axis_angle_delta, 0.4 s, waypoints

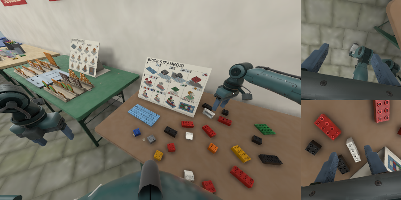R 514 -378 874, -1 1 -100, -38 92 1, 53. L 317 366 886, 0 0 -100, 27 -96 0, 85. Base. Head 0 40. Camera 114 0 1258, 77 0 -64, 0 -100 0

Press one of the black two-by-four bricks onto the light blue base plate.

right position: 8.3 -0.8 -2.0; rotation: -0.02 -0.04 1.00 13.3
left position: 0.0 0.0 0.0
base: 0.0 0.0 0.0
